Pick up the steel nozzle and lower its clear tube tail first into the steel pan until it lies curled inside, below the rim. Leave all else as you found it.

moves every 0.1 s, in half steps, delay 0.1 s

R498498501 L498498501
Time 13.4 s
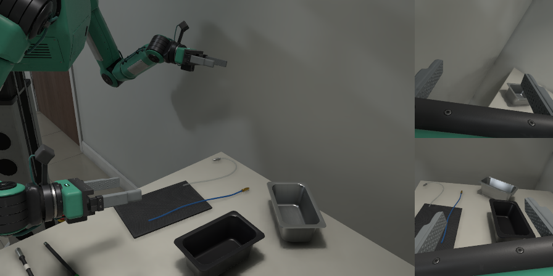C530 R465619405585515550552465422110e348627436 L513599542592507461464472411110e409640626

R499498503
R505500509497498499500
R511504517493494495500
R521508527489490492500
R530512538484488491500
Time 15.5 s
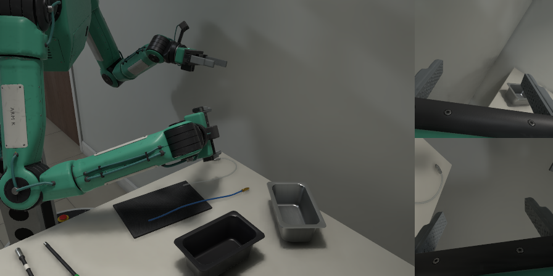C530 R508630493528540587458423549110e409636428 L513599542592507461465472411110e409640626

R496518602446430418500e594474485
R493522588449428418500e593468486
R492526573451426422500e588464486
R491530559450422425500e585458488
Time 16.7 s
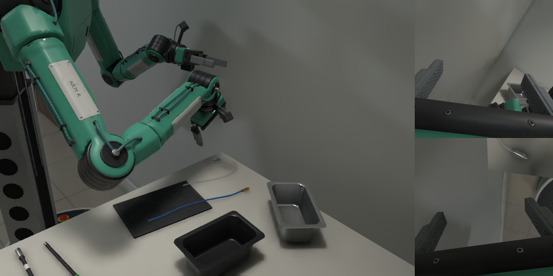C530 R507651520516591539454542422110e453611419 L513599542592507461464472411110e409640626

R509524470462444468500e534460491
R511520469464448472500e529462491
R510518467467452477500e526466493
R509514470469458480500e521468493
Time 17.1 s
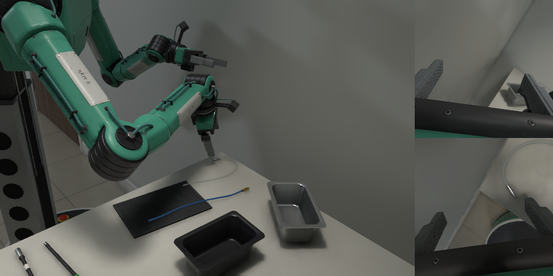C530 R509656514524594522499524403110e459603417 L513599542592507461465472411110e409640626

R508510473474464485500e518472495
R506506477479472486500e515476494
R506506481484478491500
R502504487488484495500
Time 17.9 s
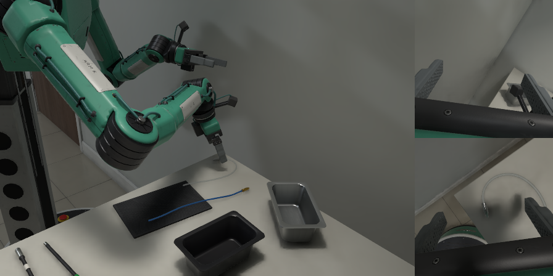C530 R512659507531594510529500404110e462597416 L513599542592507461464472411110e409640626

hold
hold
R496498500
R496496500
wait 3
R498500501500498500460
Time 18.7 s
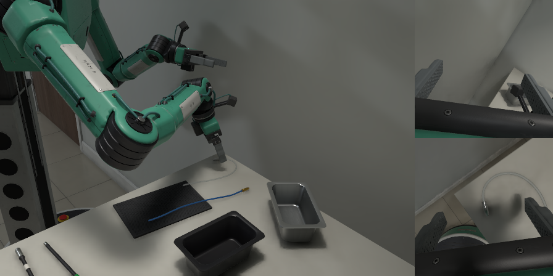C530 R511659507531594510529500404110e462597415 L513599542592507461464472411110e409640626

R498504501500496500460
R498508501500494500460
R497510499500494500460
R497510499499494498466
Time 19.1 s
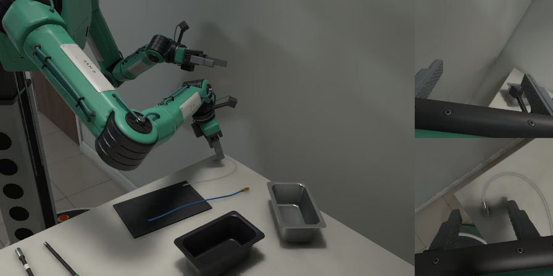C530 R511660507531595511533500406043e462597415 L513599542592507461464472411110e409640626

R498510501501494497500
R496510502500494500500
R496510500500494500500
R498508501500494500500
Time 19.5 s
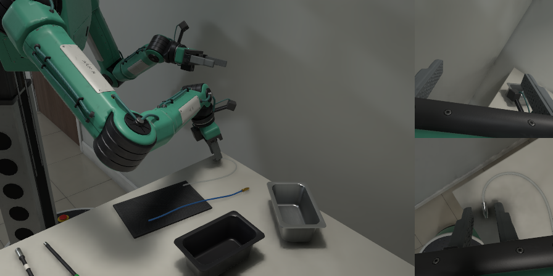C530 R511663507531594512537500407030e461597415 L513599542592507461464472411110e409640626

R498508501500494500500
R498508501
R498510501
R498510501
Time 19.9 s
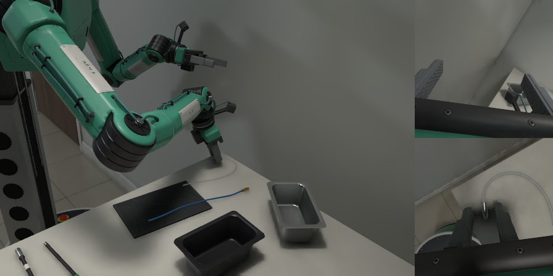C530 R511665507530594513539500408030e461598415 L513599542592507461464472411110e409640626

R498508501
R498508501
R498498501
hold
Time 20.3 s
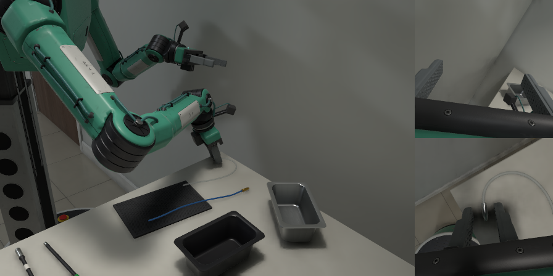C530 R511666507531594513539500408030e461598415 L513599542592507461464472411110e409640626

hold
hold
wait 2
R497498499500500500470
hold
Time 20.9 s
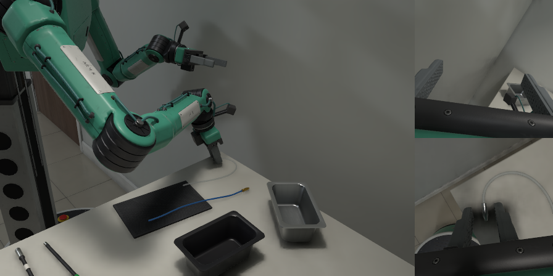C530 R511666507530594513539500408030e461598415 L513599542592507461464472411110e409640626

hold
R498500501
hold
hold
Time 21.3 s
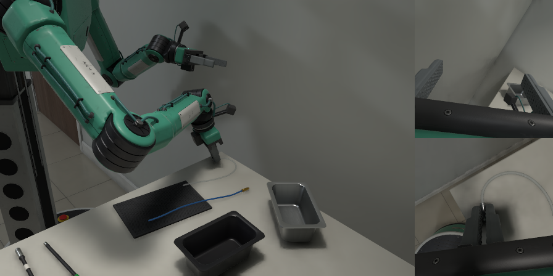C530 R511666507530594513539500408007e461598415 L513599542592507461464472411110e409640626

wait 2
R500488500
R499474498
R501450493
R500430487500504500500
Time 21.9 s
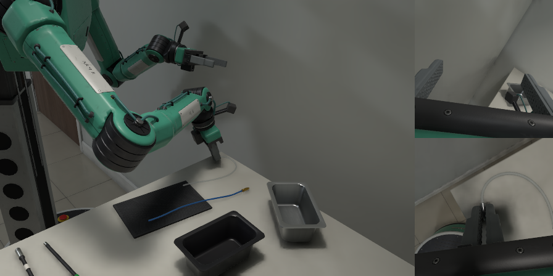C530 R511663506530594513539500408007e461596414 L513599542592507461464472411110e409640626

R502412478500508500500
R504402473499514498500
R504396470499520498500
R503396469499524498500
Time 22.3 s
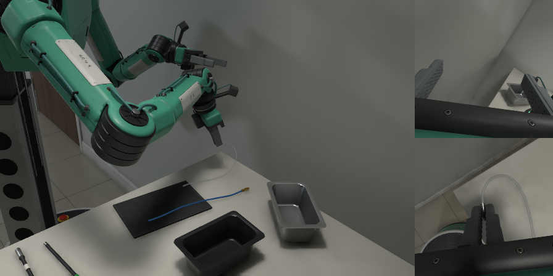C530 R512644501532594511533500405007e462588409 L513599542592507461464472411110e409640626

R503396469500528500500
R504396470500530500500
R507394471499532498500
R510394472499532498500
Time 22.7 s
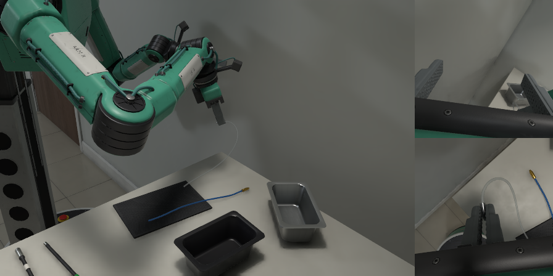C530 R513623495534594504513500401007e464580406 L513599542592507461464472411110e409640626

R516396471499532498500
R525396466499532498500
R535400463499530498500
R544404460499530498500e520444503
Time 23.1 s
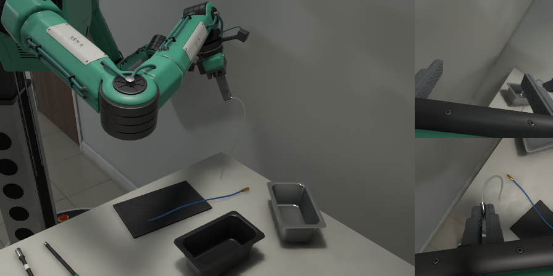C530 R518602488535593496490500400007e468571406 L513599542592507461464472411110e409640626

R557414458499530498500e519436501
R567430455499530498500e516448505
R574450451499530498500
R579466448498532496500
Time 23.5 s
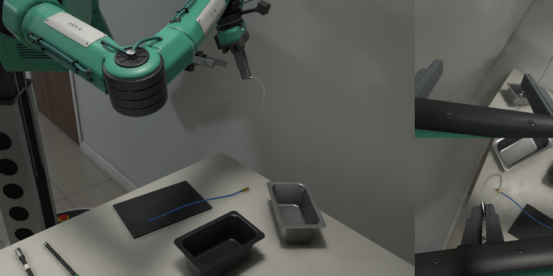C530 R530585479534593488469499405007e471560407 L513599542592507461464472411110e409640626

R583480444498532496500
R582490446500530496500
R577496449500528496500
R570498453498526496500
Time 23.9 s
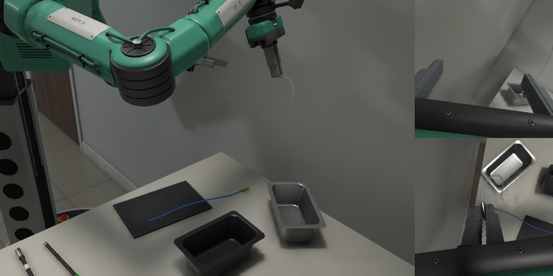C530 R548582467532593481448500414007e474558410 L513599542592507461465472411110e409640626

R559498461499518498500
R551498468499514498500
R540498476
R530498484
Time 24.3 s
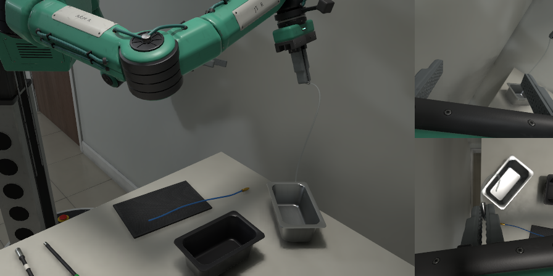C530 R560582458529593476437500422007e477557414 L513599542592507461465472411110e409640626

R517498489499500498500
R506498494
R502498499
hold
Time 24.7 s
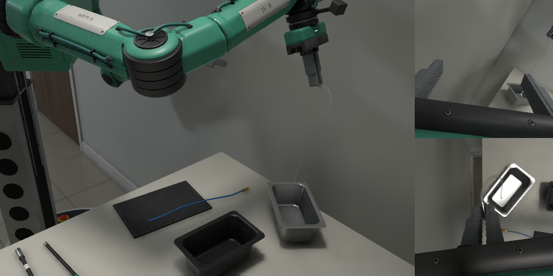C530 R564582456530592476437500422007e478557414 L513599542592507461464472411110e409640626

hold
hold
hold
hold
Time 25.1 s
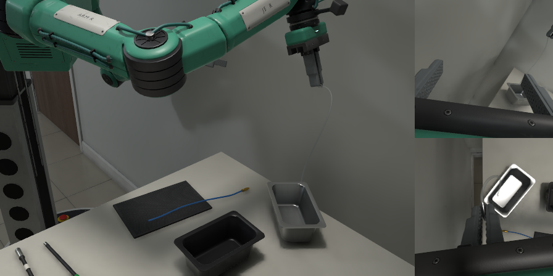C530 R564582456530592476437500422007e478557415 L513599542592507461464472411110e409640626

hold
hold
hold
hold
